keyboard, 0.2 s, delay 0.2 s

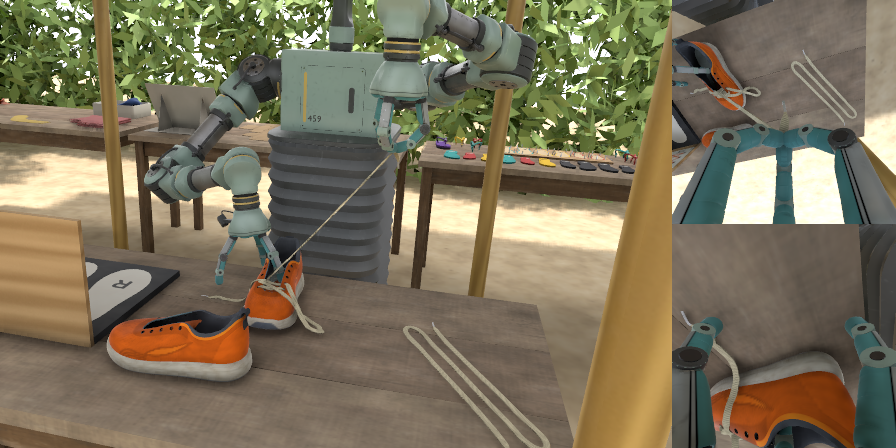R -161 507 1145, 13 99 -10, 92 -8 38, 142, tips 0 -82 146, 71 41 146, -71 41 147. L 107 175 928, 0 100 0, 100 0 3, 0, tips 0 7 134, 6 -4 135, -6 -3 133. Base. Camera 535, 1 32 95, 100 -5 0

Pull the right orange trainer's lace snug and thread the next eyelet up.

L> d2 r3 s1
